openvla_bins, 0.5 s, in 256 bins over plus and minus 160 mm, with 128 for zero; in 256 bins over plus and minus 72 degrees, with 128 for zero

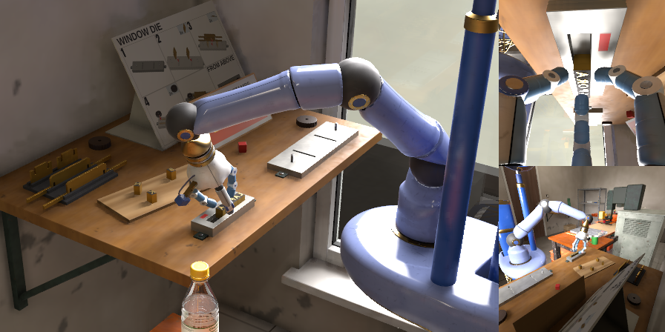R -54 74 1754, 27 62 74, -44 -60 67, 32, tips 0 -25 147, 21 12 146, -20 11 146. Base. Camera 911, 2 -89 -45

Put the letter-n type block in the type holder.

103 99 128 128 98 113 60 128 127 129 131 130 129 124 130 129 128 128 128
